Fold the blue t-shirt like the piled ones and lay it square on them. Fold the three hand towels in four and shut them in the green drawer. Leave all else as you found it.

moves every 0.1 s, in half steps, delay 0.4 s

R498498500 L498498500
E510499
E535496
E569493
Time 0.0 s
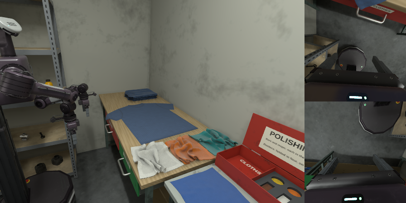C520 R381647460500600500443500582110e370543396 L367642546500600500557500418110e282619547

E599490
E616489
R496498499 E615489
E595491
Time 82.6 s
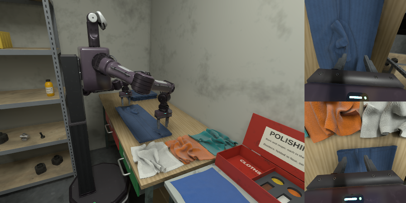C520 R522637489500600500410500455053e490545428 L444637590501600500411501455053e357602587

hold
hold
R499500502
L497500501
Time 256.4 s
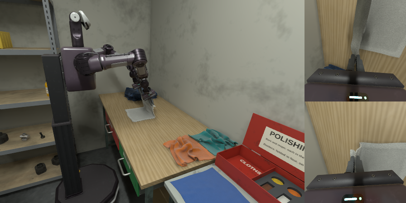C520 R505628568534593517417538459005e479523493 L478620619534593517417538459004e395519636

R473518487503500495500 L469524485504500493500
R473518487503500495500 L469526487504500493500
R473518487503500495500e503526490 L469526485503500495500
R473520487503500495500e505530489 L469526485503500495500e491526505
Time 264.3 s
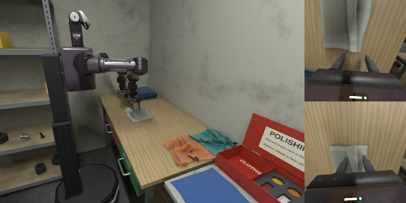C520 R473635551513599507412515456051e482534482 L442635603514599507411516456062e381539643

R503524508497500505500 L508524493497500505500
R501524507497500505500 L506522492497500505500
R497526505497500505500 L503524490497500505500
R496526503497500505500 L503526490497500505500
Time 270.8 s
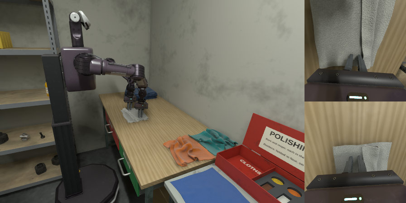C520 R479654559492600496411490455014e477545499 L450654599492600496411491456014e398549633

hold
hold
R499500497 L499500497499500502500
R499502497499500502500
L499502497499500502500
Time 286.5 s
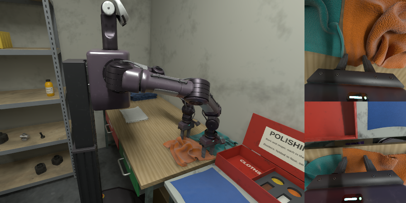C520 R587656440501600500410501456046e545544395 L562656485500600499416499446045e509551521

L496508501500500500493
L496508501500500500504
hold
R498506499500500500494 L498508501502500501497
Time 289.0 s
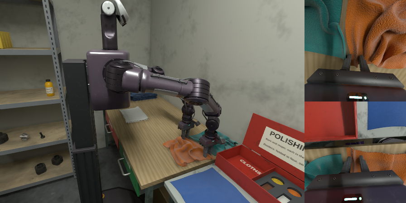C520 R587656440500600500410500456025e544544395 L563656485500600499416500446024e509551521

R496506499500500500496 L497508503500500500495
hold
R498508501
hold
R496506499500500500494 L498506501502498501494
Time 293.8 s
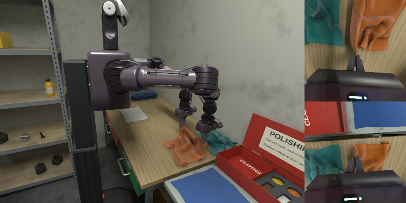C520 R578630439500600501410500456004e544530381 L555630485501600500410501456004e507536533

R474432503500504500500e490452497 L481432507500504500500e483448508
R476434504500504500500e489454501 L483434508500504500500e482444503
R477436506499504502500e488454505 L485436508500506500500e483450501
R481438507500504500500e487450509 L489438509e482460503
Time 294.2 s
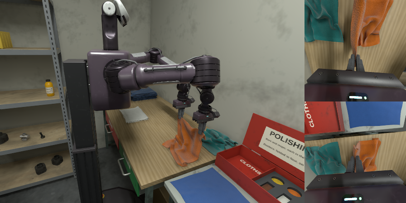C520 R571616439500600501409500459004e542522376 L551616485500600500409501459004e504521536

R483440508500506500500e485452510 L491440510499504502500e482456499
R484440506e485458508 L491440510499506502500e478452496
R484440506500504500500e483458510 L491442510500506500500e480460498
R483442508500504500500e482458512 L493442510e478460498
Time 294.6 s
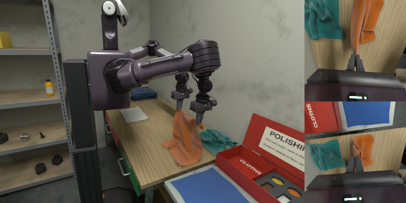C520 R567601440500600501408500461004e539511374 L548601487501600500408501462004e500509538

R485442508500504500500e482462512 L493440510500504500500e475456493
R485442508500504500500e480458513 L491442510500506500500e477462493
R485442508500506500500e480460513 L491444510e480470496
R487444509e479462515 L493444510500504500500e477466492
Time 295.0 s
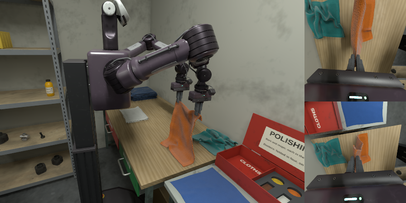C520 R564589441500600501407500464004e535501374 L547589489500600500406500465004e495499538

R490448507500504500500e477464516 L495446511500504500500e475462485
R490450507500504500500e479468515 L495450509500504500500e479468486
R490454507500504500500e481472515 L495456509500504500500e484478489
R492460508500504500500e479470517 L496460507500504500500e483478487
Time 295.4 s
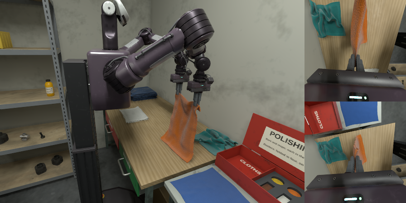C520 R561576443500600501405500467004e530491376 L545576491500600500406500467004e489490538

R494466507 L496466507500504500500e483476485
R495472505500502500500 L496474505e487480486
R495482503500502500500 L497482503500502500500
R496490501 L498490501
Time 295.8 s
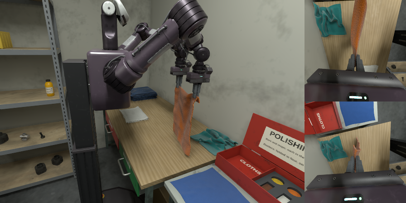C520 R559565445499600500405499470004e523482378 L545565493500600500405500470004e482482536

L498494501
R498498499
hold
hold
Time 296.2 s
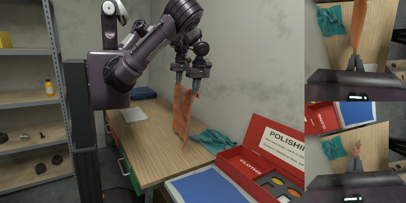C520 R559561445499600500404500471004e522480379 L544561494500600500404500471004e480479534

hold
hold
L496500499
hold
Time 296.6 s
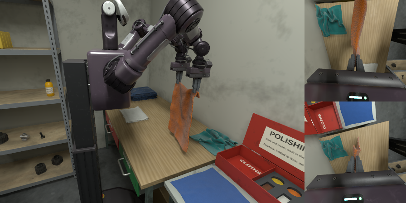C520 R559561445499600500404499471004e521480379 L545560494500600500404500471004e479478534

hold
hold
hold
hold
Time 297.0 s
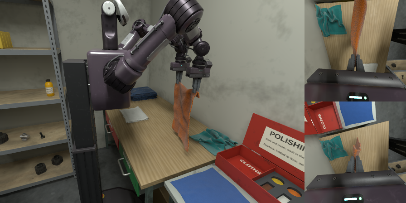C520 R559561445499600500404499471004e521480379 L544560494500600500404500471004e479478534

hold
hold
hold
hold
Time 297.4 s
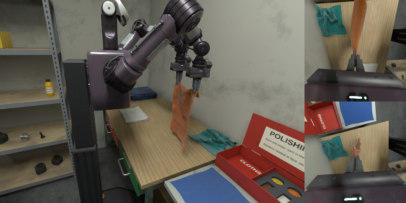C520 R559561445499600500404499471004e521480379 L544560494500600500404500471004e480478534

hold
hold
hold
hold
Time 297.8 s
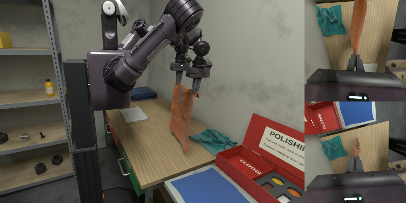C520 R559561445499600500404499471004e521480379 L544560494500600500404500471004e480478534

hold
hold
B496505503
B489515511
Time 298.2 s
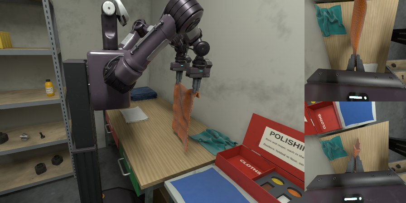C520 R559561445499600500404499471004e521480379 L544560494500600500404500471004e480478534

R493496504 B480527520
B472537527
B467544531
L489498507 B465546533
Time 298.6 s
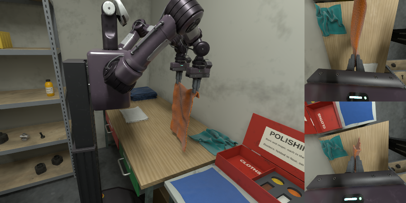C520 R558561446499600501405499470004e521480380 L544561495500600500404500471004e479478535

B467544532
B471538528
B478529522
B486518514
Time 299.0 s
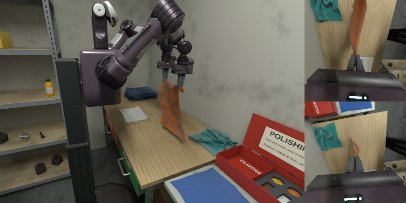C520 R539560470500600500407500463004e510480398 L520560517500600500407500463004e455478549

hold
hold
hold
hold
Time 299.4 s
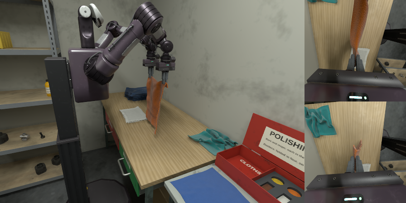C520 R520560489500600500410500455004e497480416 L498560535501600500410500456004e431479562

hold
hold
hold
hold
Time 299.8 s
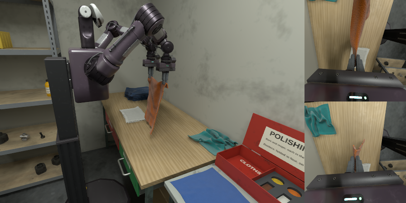C520 R522561489499600501410499456004e496480418 L500561534500600500410500456004e428479562

hold
hold
hold
hold
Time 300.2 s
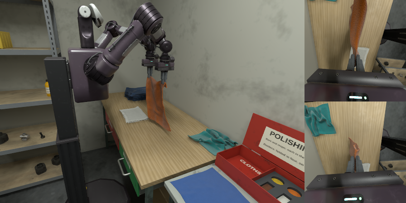C520 R520560490500600500411500455004e495480418 L498560535500600500410500456004e427478563

hold
hold
hold
hold
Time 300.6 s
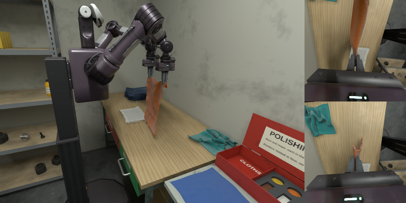C520 R521561489499600500411499455004e495480418 L499561535500600500410500456004e428478563

hold
hold
hold
hold
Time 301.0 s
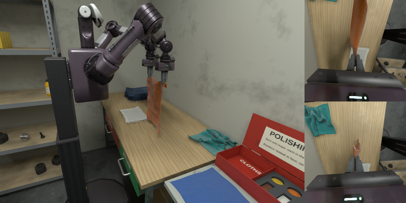C520 R521560489499600500411500455004e495480418 L498560535500600500410500456004e428478563

hold
hold
hold
hold
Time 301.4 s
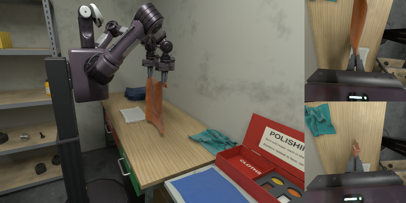C520 R521560489499600500411499455004e495480418 L498561535500600500410500456004e428478563

hold
hold
hold
hold
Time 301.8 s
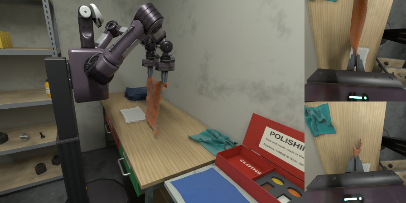C520 R521560489499600500411499455004e495480418 L498561535500600500410500456004e428478563

hold
hold
hold
hold
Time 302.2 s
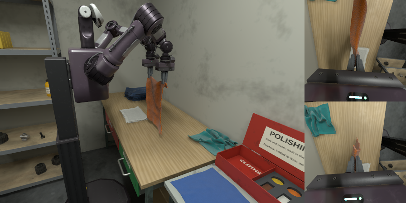C520 R521560489499600500411499455004e495480418 L498561535500600500410500456004e428478563

hold
hold
hold
hold
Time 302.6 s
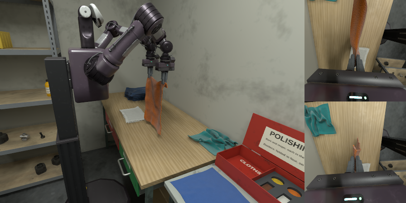C520 R521560489499600500411499455004e495480418 L498561535500600500410500456004e428478563

hold
hold
hold
hold
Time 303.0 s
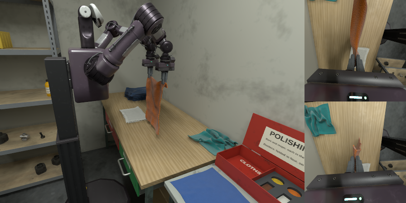C520 R521560489499600500411499455004e495480418 L498561535500600500410500456004e428478563

hold
hold
hold
hold
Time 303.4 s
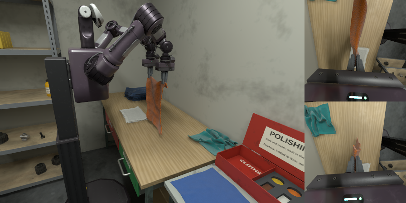C520 R521560489499600500411499455004e495480418 L498561535500600500410500456004e428478563

hold
hold
hold
hold
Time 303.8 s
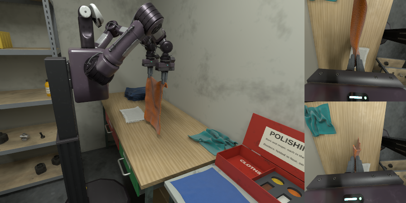C520 R521560489499600500411499455004e495480418 L498561535500600500410500456004e428478563

hold
hold
hold
hold
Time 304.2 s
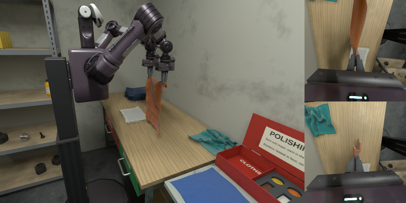C520 R521560489499600500411499455004e495480418 L498561535500600500410500456004e428478563

hold
hold
hold
hold
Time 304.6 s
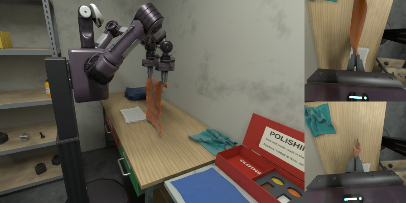C520 R521560489499600500411499455004e495480418 L498561535500600500410500456004e428478563

hold
hold
hold
hold
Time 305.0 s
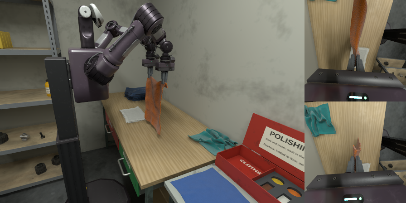C520 R521560489499600500411499455004e495480418 L498561535500600500410500456004e428478563

hold
hold
hold
hold
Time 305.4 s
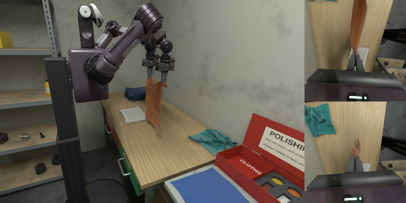C520 R521560489499600500411499455004e495480418 L498561535500600500410500456004e428478563

R500498500 L499498502
R505498503 L503498504
R511498505501500498500 L511500505
R518500509 L518500509501500498500
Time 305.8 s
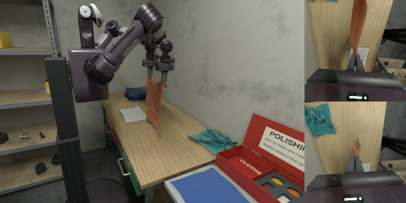C520 R521560489499600500411499455004e495480418 L498561535500600500410500456004e428478563

R524500509501500498500 L523498511502500496500
R528500511502500496500 L526500515
R530500512 L528500516502498496500
R531500513500498496500 L531500515
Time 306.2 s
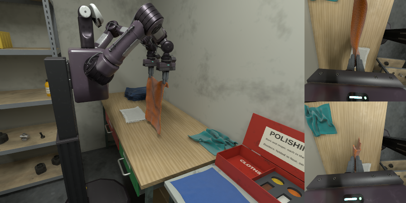C520 R523560490500600501410500455004e496480419 L500561536500600500410500456004e428479562

R533500514500500496500 L532500516502500496500
R533500514502500496500 L530500517502500496500
R529500514502500496500 L528500516502500496500
R527500513503500495500 L527500513502500496500
